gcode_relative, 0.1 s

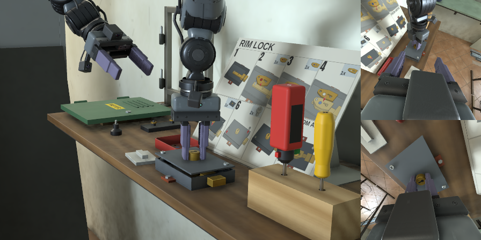R 437 17 51, -1 1 -100, 93 -37 -1, 25. L 370 176 209, 23 -83 -50, -96 -27 0, 80. Base. Camera -102 -873 367, 48 85 -23, 87 -49 1

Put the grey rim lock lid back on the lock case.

T1 G91 G1 X-0.1 Y0.1 Z0.0 A-0.3 B-0.4 C0.0 S0.3
